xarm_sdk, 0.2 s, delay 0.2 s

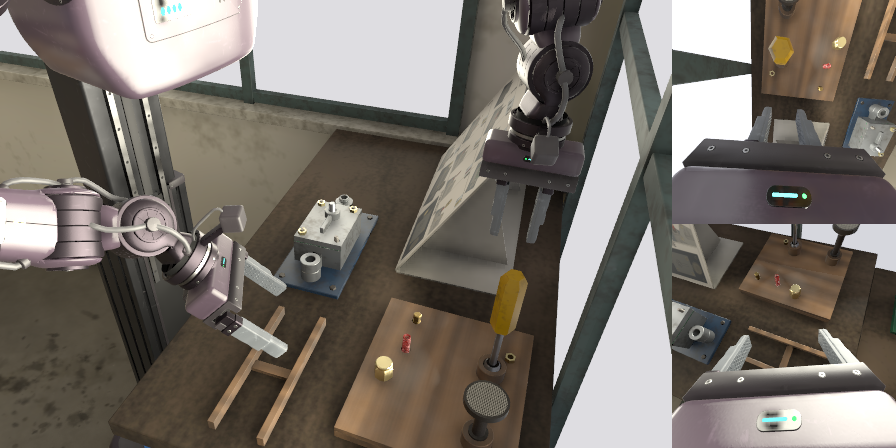R 328 -112 937, 52 44 -73, 64 -77 0, 98. L 545 119 1030, 2 -11 -99, -96 -27 1, 35. Base. Camera 686 -482 1463, -46 66 -60, 82 58 0
right.set_servo_cartesian([328.4, -111.7, 937.1, -179.9, -43.1, 40.0])
right.set_gripper_position(760)
left.set_servo_cartesian([544.8, 119.2, 1030.3, 179.6, -6.2, -74.5])
left.set_gripper_position(270)
base.move(0.0, 0.0, 0.0)

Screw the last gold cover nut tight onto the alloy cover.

right.set_servo_cartesian([328.6, -111.7, 937.0, -180.0, -43.0, 40.0])
left.set_servo_cartesian([582.5, 95.9, 939.1, 179.9, -7.3, -75.1])
